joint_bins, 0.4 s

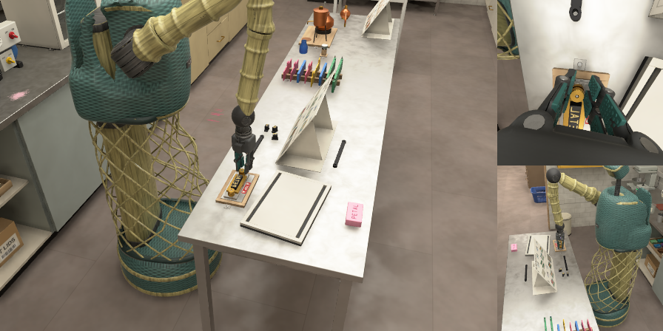R joints 126 -3 -4 136 -27 11 -45, 465 -236 55, 0 1 -100, 95 -32 0, 25. Torso joints 761. Base. Camera 733 -1677 1149, -14 79 -60, 99 17 -1

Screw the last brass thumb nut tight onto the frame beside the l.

128 133 129 127 138 127 138 32 128 128 128 128
